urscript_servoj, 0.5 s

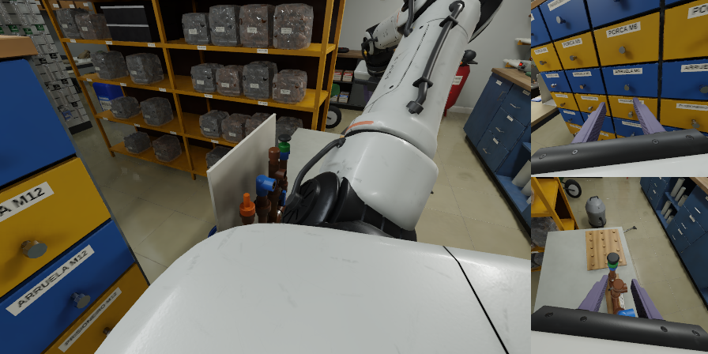R joints 32 134 -94 56 -56 48 46, -124 -911 371, -30 -52 -80, -87 49 0, 53. L joints -36 18 40 134 -140 32 -4, 415 484 244, 96 21 -21, 21 -98 0, 62. Torso joints 394. Base. Head -78 35. Camera 88 -86 620, 17 -80 -57, -98 -21 0
servoj([0.5621, 2.3328, -1.6444, 0.9852, -0.9802, 0.8430, 0.7984]) # right
rq_move(149) # right
servoj([-0.6214, 0.3083, 0.7043, 2.3393, -2.4361, 0.5506, -0.0628]) # left
rq_move(131) # left
set_torso([0.394])
set_base([0.000, 0.000, 0.0000])
set_head([-1.3597, 0.6124])

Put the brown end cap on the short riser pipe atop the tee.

servoj([0.5146, 2.3982, -1.6301, 1.0953, -0.9947, 0.8048, 0.8553]) # right
servoj([-0.6225, 0.3095, 0.7047, 2.3386, -2.4337, 0.5490, -0.0634]) # left
set_base([0.000, 0.000, 0.0004])
set_head([-1.3573, 0.6126])
